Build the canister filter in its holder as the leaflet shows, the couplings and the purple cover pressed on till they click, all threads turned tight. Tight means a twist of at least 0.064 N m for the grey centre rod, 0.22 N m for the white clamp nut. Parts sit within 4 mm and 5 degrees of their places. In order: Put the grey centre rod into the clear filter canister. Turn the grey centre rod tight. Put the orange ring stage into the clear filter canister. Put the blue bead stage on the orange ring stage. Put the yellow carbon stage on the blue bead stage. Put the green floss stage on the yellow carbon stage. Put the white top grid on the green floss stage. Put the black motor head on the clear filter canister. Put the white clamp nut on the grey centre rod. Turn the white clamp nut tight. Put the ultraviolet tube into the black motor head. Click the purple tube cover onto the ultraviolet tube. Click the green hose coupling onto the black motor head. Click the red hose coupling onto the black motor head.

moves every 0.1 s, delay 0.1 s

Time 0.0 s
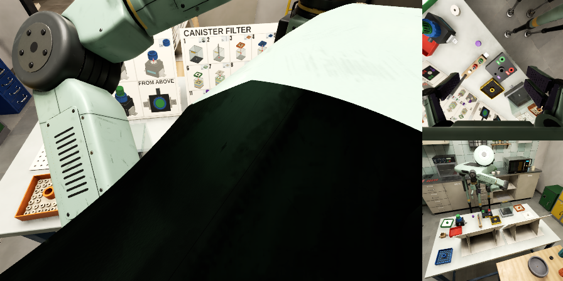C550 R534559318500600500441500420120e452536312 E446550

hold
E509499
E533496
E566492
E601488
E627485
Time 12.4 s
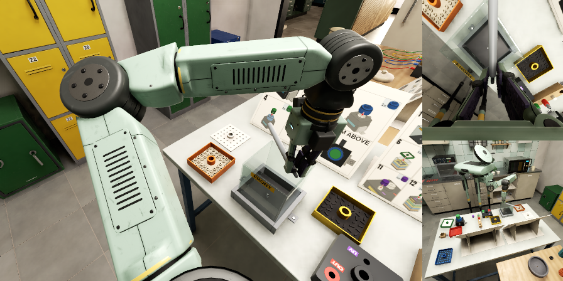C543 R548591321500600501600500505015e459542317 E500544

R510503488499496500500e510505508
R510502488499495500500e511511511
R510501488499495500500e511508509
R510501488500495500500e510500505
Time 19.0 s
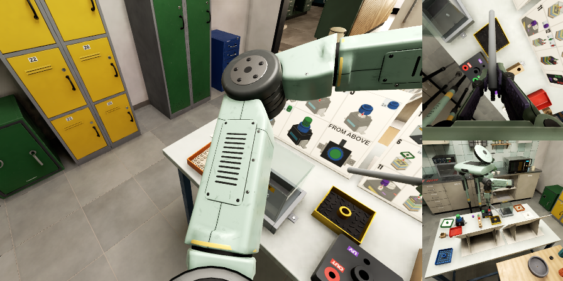C543 R599575296499600499599501515014e518543325 E500544

R535498488477502496500
R536499487477502496500e522517499
R535499487477502496500e520516498
R536498487476502495500
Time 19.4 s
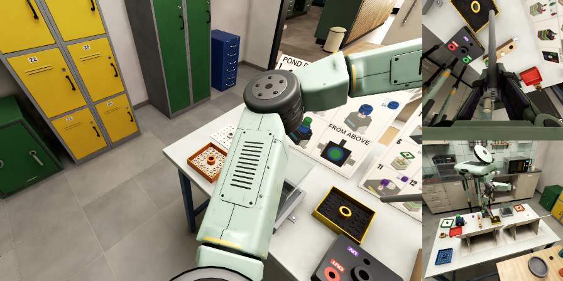C543 R613574290503594466599501512014e528552326 E500544

R535499488477502495500
R533502489477502496500
R528505490479502497500
R521511492485501497500
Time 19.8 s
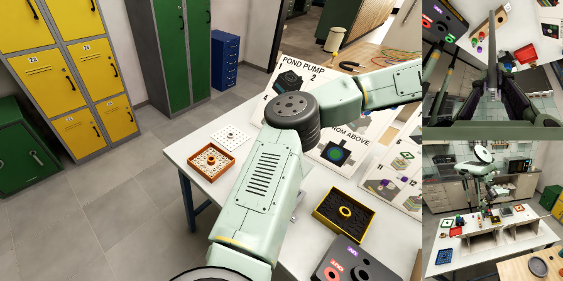C543 R628575285506575434600499508014e541564323 E500544

R513515495493500498500
R506516498
R502515499
R501511500500500500500
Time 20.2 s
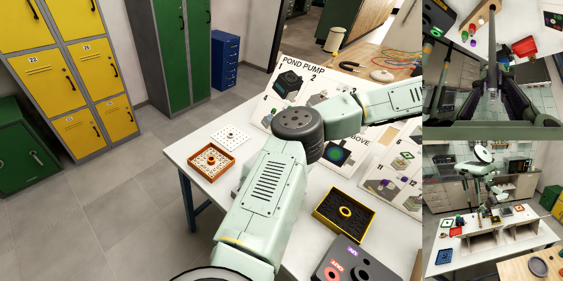C543 R632580284507570429600498508014e543569323 E500544

hold
R500501501
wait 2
R500501500
R501503500
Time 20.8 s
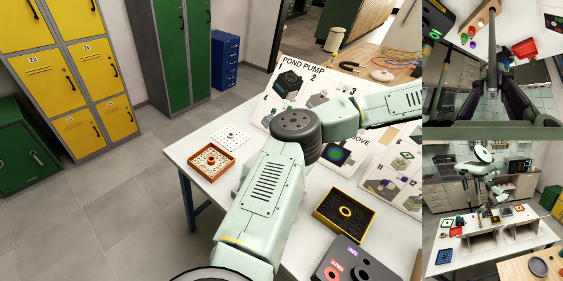C543 R632583284507570429600498508014e543571323 E500544

R501505500
R501506500
R500506500
R500506501
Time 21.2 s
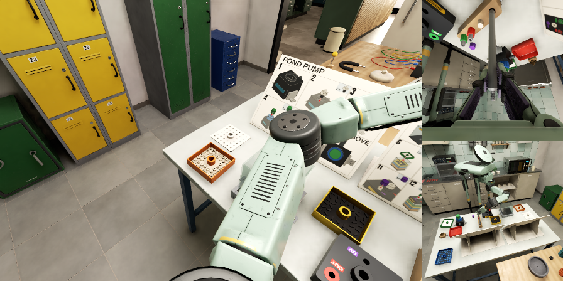C543 R632584284507570429600498508014e543571323 E500544

R500506501
R500506500
R500505499
R500505500
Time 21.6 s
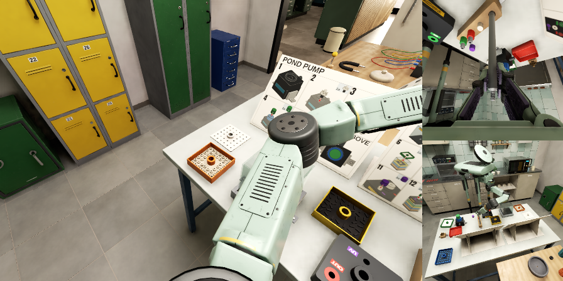C543 R632587284507570429600498508014e542573324 E500544

R500506500
R500506500
R500506500
R500506500
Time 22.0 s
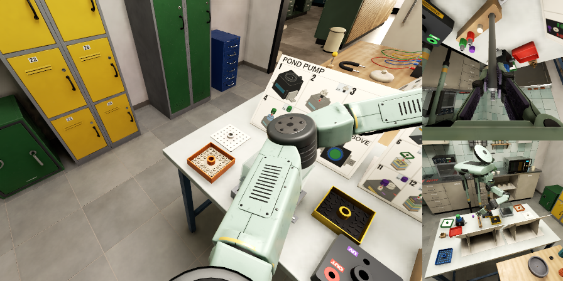C543 R632590284507570429600498508014e542574324 E500544

R500506500
R500506500
R500506500
R500506500
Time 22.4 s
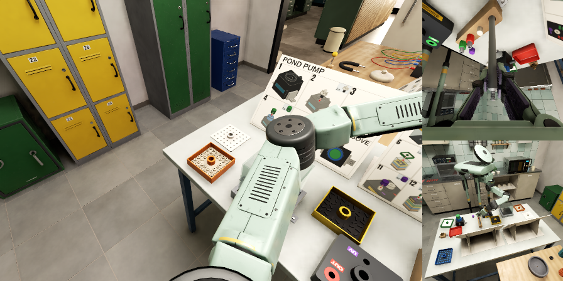C543 R632592284507570429600498508014e542575324 E500544

R500505500
R500505500
R500504500
hold
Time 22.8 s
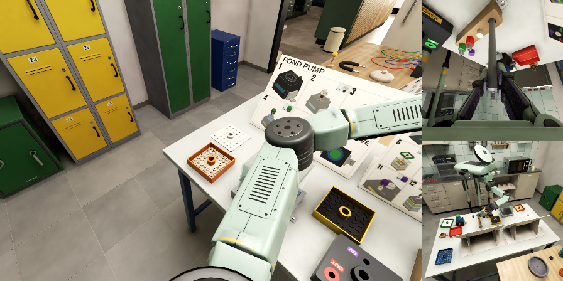C543 R632594284507570429600498508014e541577325 E500544

R500500500
hold
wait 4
R500500500500500500522
hold
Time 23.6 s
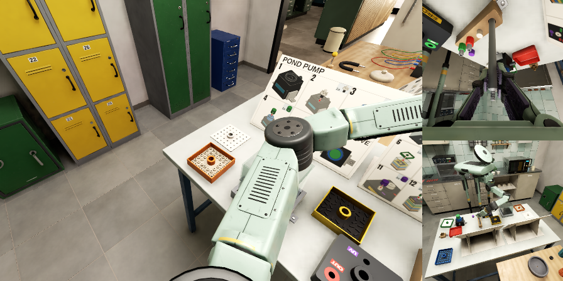C543 R632594284507570429600498508014e541577325 E500544

hold
hold
hold
hold
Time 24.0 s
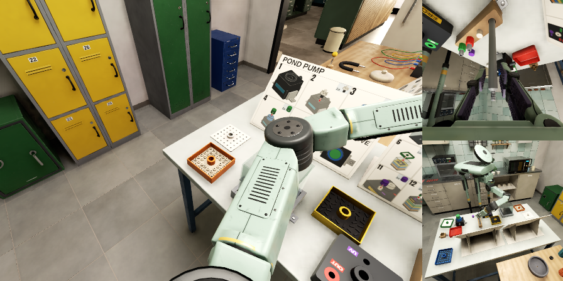C543 R632594284507570429600498508033e541577325 E500544

R500501500504501500500
R500503500511502501500
R500505500518503501500
R500506500522503501500
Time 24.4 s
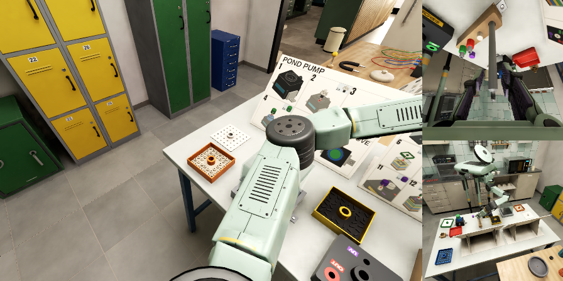C543 R632595284506575434600498507036e542574324 E500544

R501506500525503501500
R501506500525503501500
R500506500525503501500
R500507501525503501500
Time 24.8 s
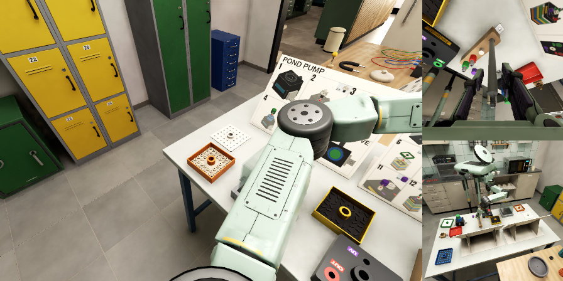C543 R632597284502592462600498502036e545563321 E500544

R500506501524504501500
R501504500520503501500
R500503501515502501500
R500503501
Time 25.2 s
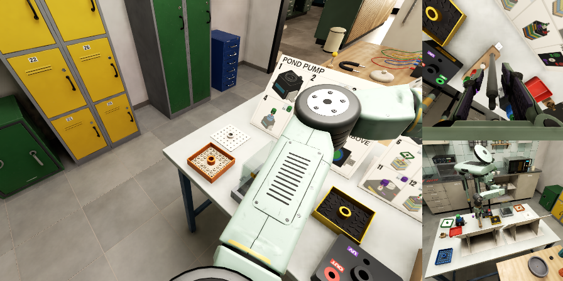C543 R633600284500600493600500497036e548553316 E500544

R500503500
R500502500500500500500
hold
hold
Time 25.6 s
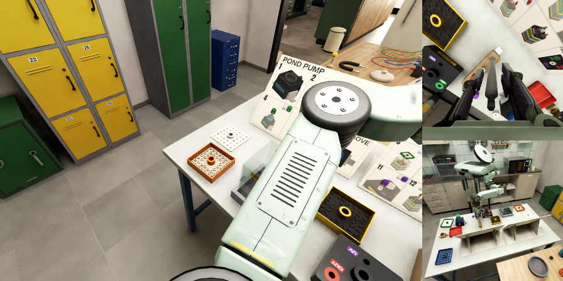C543 R633601284500600500600500496036e549552315 E500544

R500500500500500500474
R500500501
hold
hold
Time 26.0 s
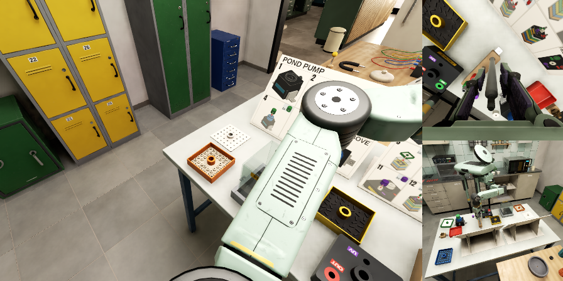C543 R633601284500600500600500496023e549552315 E500544

hold
hold
hold
hold
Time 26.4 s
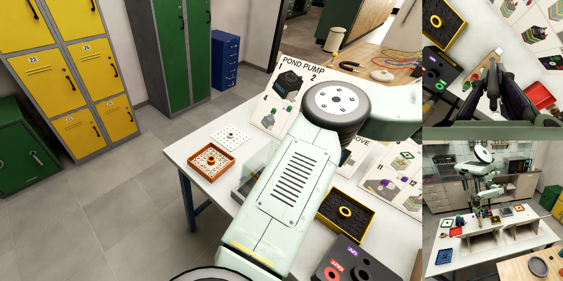C543 R633601284500600500600500496014e549552315 E500544

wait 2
R500491500
R500480500
R500467500
R500458500
R498451500
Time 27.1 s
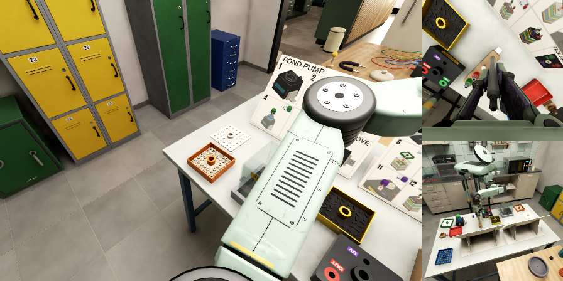C543 R633594285500600500600500496014e549548313 E500544

R494446502e499479489
R484445507
R473448514
R459457520
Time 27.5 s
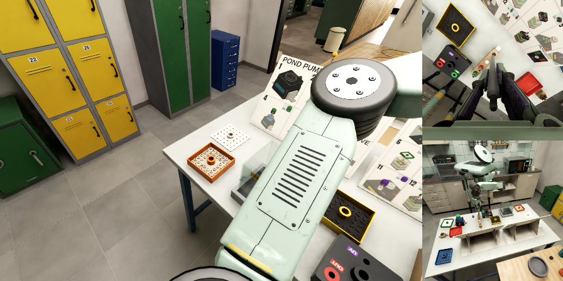C543 R630573286500600500600500495014e547540310 E500544

R451469524
R445479527
R443485527e450499521
R442490528
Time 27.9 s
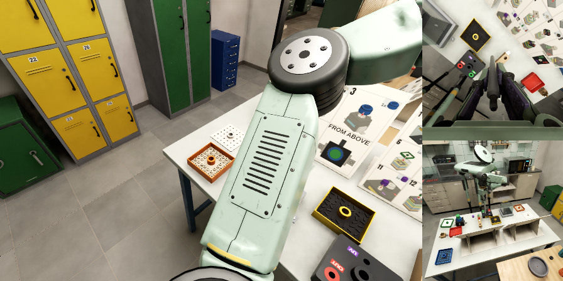C543 R611558295501600500600499496014e530533315 E500544

R442493529
R440496529
R441498528
R441501529e441506504
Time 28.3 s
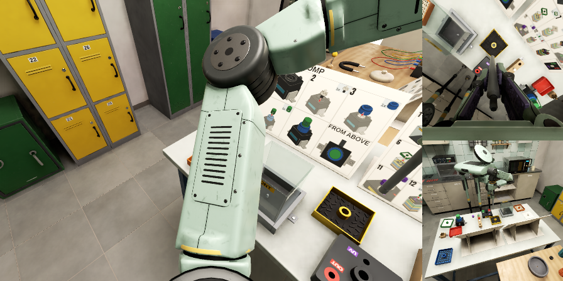C543 R587555307501600500600499495014e508534322 E500544

R440503529e439504498
R440504528e439504494
R444505527e444505491
R449506525e450506489
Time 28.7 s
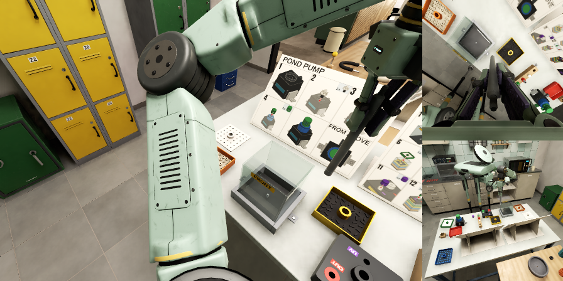C543 R563555318501600500600499495014e483537323 E500544

R458506521e460505488
R469504515e472503490
R480503510e482502493
R490502505
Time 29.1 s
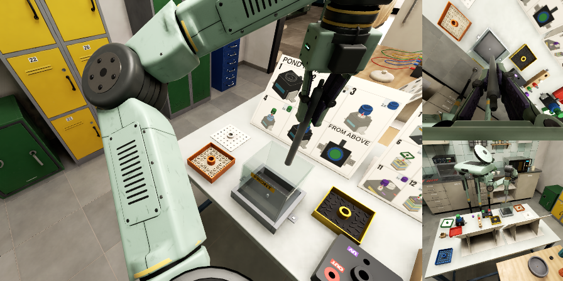C543 R545557327500600500600500496014e466539318 E500544

hold
R500500500
hold
R500501500
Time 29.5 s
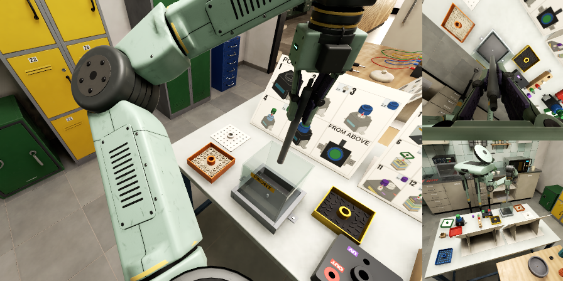C543 R543558328500600500600500495014e464539318 E500544

R500507500
R500515500
R500525500e489502495
R500532500e486501493
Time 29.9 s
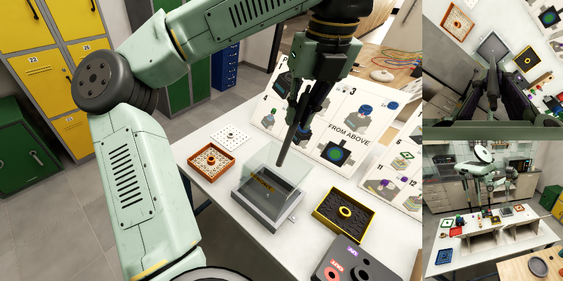C543 R543562328500600500600500495014e463540318 E500544

R500537500
R500539500
R500537501
R500533500
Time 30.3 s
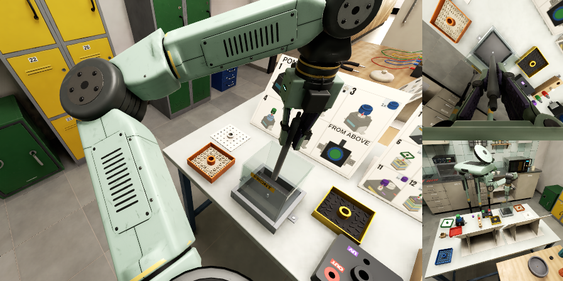C543 R543577328500600500600500496014e458543317 E500544

R500525500
R500517500
R500509500
R500505500
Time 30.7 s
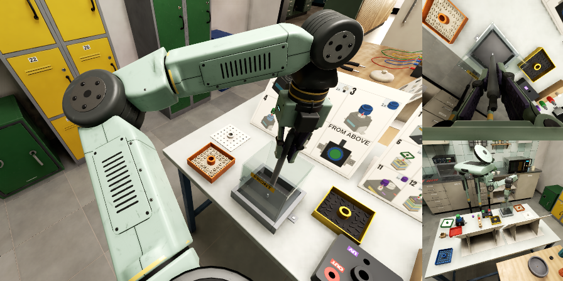C543 R543587328500600500600500495014e456548318 E500544

hold
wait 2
R500501500
R500503500
R500505501
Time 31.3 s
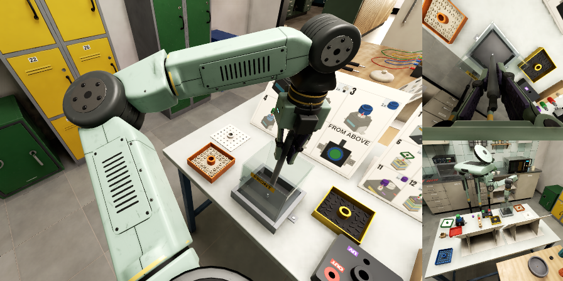C543 R543588328500600500600500496014e456549318 E500544

R500505501
R500505501
R500505501
R500506501
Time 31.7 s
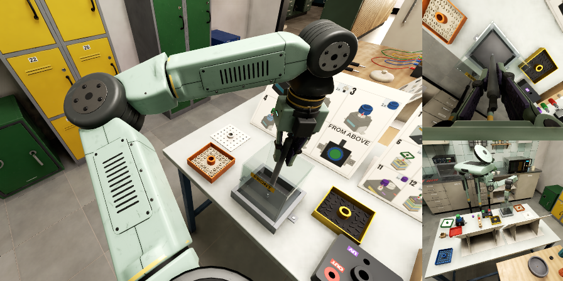C543 R543590329500600500600500495014e456550318 E500544

R500506501
R500505500
R500505500
R500505500
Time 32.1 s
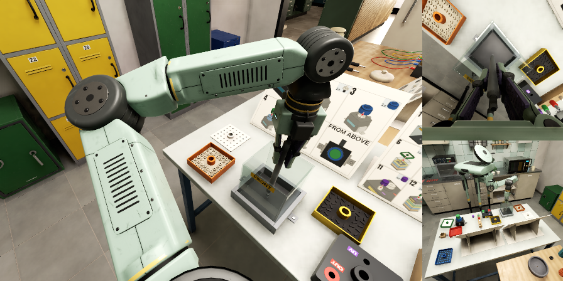C543 R543592329500600500600500496014e455551319 E500544

R500506500
R500506500
R500505500
R500505500
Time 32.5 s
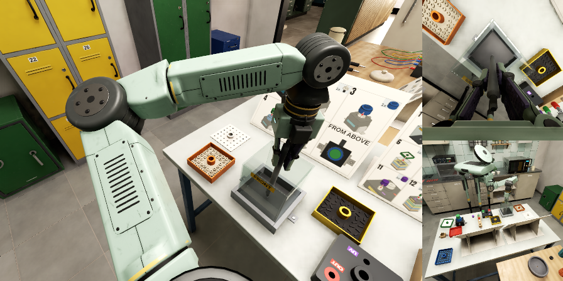C543 R543595329500600500600500496014e455552319 E500544

R500505500
R500506500
R500506500
R500505500
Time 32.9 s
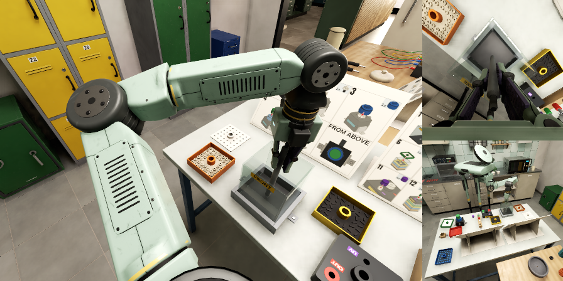C543 R543597329500600500600500496014e455553319 E500544

R500505500e500506502
R500505500
R500506500
hold
